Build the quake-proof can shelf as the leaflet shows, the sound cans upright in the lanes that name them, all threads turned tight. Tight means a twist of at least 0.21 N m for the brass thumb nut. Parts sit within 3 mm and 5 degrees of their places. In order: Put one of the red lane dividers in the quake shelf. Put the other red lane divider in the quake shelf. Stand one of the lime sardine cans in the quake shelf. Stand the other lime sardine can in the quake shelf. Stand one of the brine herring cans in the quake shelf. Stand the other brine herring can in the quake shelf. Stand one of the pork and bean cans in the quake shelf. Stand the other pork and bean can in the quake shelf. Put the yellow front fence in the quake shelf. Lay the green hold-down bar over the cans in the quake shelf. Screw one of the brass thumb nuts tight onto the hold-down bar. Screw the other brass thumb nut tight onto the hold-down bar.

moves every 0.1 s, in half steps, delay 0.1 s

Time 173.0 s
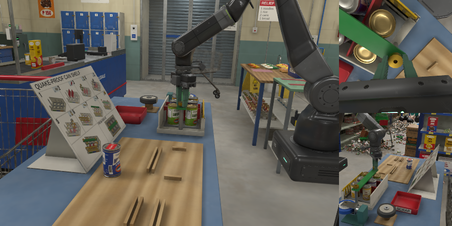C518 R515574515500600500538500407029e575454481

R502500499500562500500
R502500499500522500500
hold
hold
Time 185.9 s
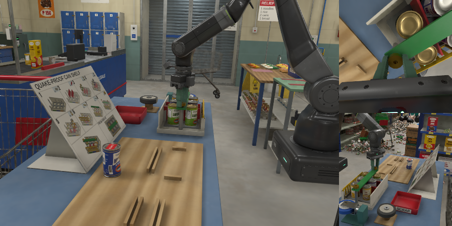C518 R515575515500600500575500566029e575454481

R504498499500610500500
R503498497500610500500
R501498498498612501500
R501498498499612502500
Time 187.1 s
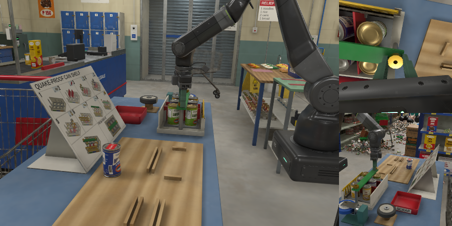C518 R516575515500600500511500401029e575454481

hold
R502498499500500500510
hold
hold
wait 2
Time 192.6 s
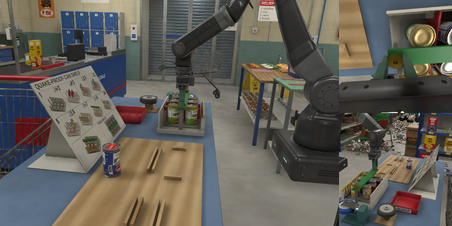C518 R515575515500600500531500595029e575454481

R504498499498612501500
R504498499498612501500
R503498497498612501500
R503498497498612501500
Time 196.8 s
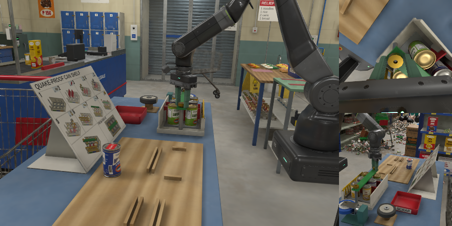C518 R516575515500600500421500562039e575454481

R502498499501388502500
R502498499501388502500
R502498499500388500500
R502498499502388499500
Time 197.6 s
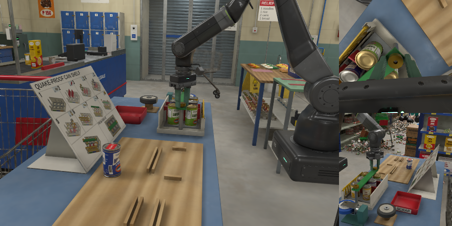C518 R516575515500600500436500423039e575454481

hold
hold
hold
R502500499501524502500
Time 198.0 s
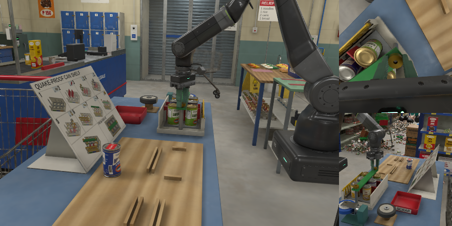C518 R516575515500600500437500422029e575454481

R502500499501568502500
R502500499500598500500
R502500499500606500500
R502500499500608500500
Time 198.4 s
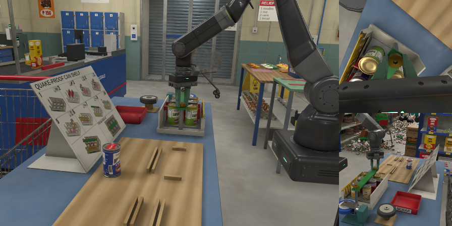C518 R516575515500600500406500465029e575454481

R502500499500608500500
R502500499500608500500
R502500499500608500500
R502500499500608500500
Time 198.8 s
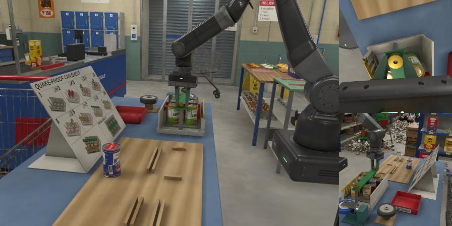C518 R515575515500600500411500545029e575454481

R502500499500608500500
R502500499500608500500
R504500499501608502500
R504500499501606502500
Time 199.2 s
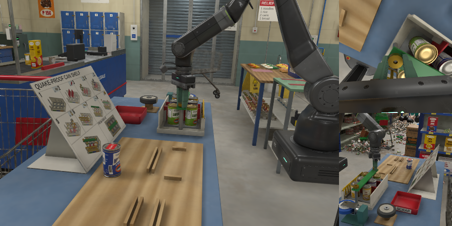C518 R515575515500600500472500596029e575454481

R504500499500606500500
R504500499498608501500
R504500499498608501500
R504500499500608500500
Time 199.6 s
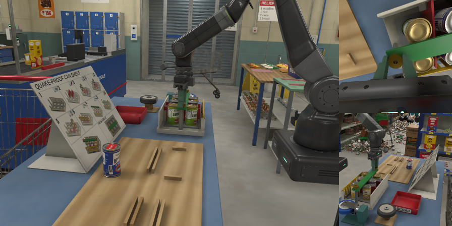C518 R515575515500600500550500587029e575454481

R504500499500608500500
R503500497498608501500
R503500497500608500500
R501500498500608500500
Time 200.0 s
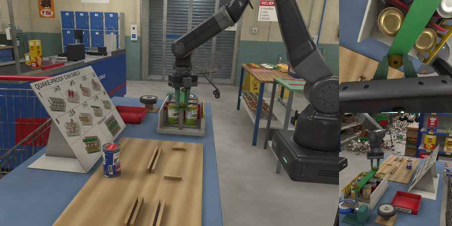C518 R516575515500600500597500523029e575454481

R502500499500608500500
R502500499501608502500
R502500499501608502500
R501498498500586500500
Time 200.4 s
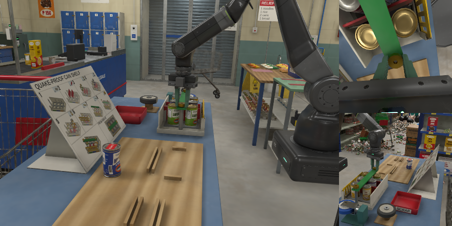C518 R516575515500600500584500446031e575454481

R501498498500544500500
hold
hold
R504498499501530502500
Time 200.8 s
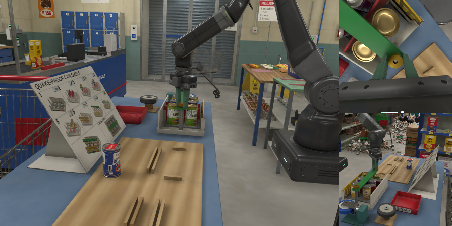C518 R515576515500600500565500424031e575454481

R504498499501560502500
R504498499500568500500
R502498499500564500500
R501498498500540500500
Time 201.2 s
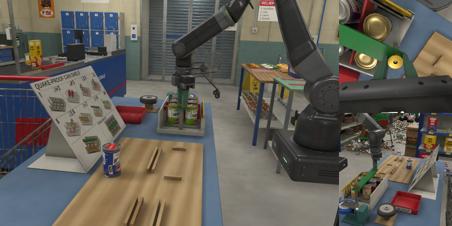C518 R516575515500600500530500404030e575454481

hold
hold
R502500499500502500514
hold
hold
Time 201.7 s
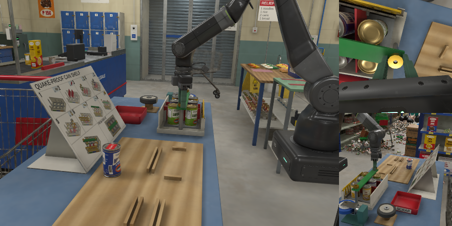C518 R516575515500600500518500402030e575454481

hold
hold
hold
R502494499
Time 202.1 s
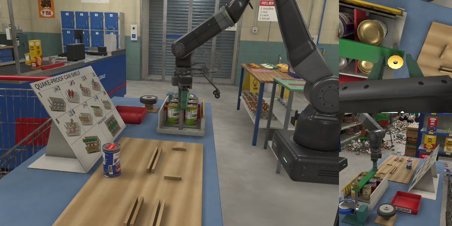C518 R516576515500600500518500402045e575454481

R502482499
R501464498
R505442496
R511424495500500500540
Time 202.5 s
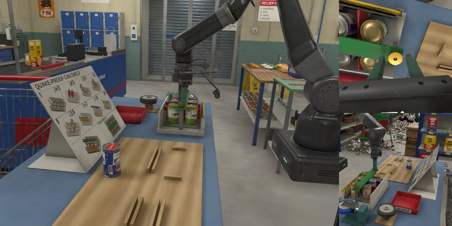C518 R516568515500600500518500402045e579451480

R528416488500500500540
R546418480500500500540
R559432474500500500540
R559446474500500500540
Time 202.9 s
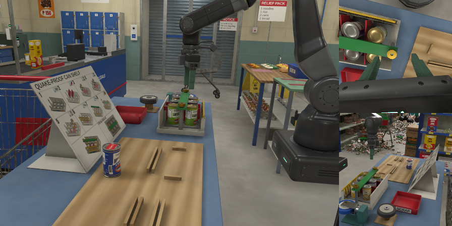C518 R525551511500600500518500402085e595444475

R546462478500500500525
R531476485
R517490493
R506496498
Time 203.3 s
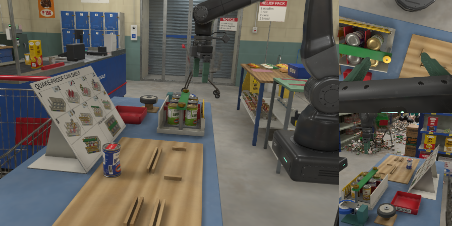C518 R532546508499600500518500402110e604441472

hold
hold
hold
hold
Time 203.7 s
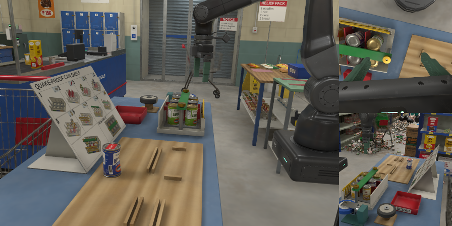C518 R532545508500600500518500402110e604441472

hold
hold
hold
hold
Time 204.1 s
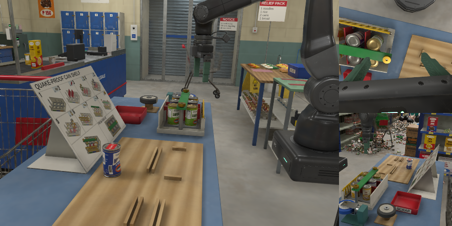C518 R532545508500600500518500402110e604441472

done
